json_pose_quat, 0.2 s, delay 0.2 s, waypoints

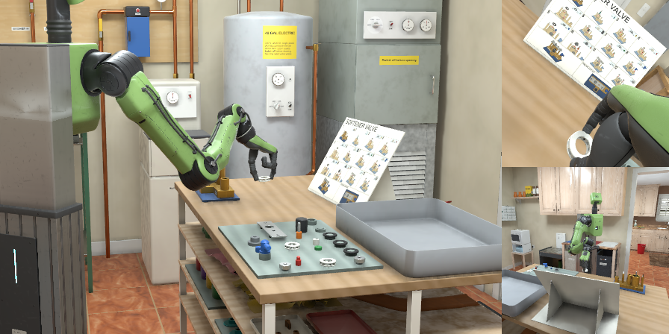R 536 -395 946, -1 -5 -100, 67 -74 3, 22, tips 15 21 124, 15 71 125, 7 44 66, -10 41 59. Base. Camera -1599 -1233 1401, 91 38 -18, 38 -92 0
{"arm": {"position": [0.536, -0.395, 0.946], "rotation": [0.021, 0.932, 0.361, -0.011], "gripper": 0.022, "thumb": [0.015, 0.021, 0.124], "index": [0.015, 0.071, 0.125], "middle": [0.007, 0.044, 0.066], "ring": [-0.010, 0.041, 0.059]}, "base": [0.000, 0.000, 0.000]}

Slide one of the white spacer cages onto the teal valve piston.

{"arm": {"position": [0.535, -0.396, 0.946], "rotation": [0.024, 0.933, 0.360, -0.012], "gripper": 0.007, "thumb": [0.015, 0.027, 0.124], "index": [0.015, 0.065, 0.124]}, "base": [0.000, 0.000, 0.238]}
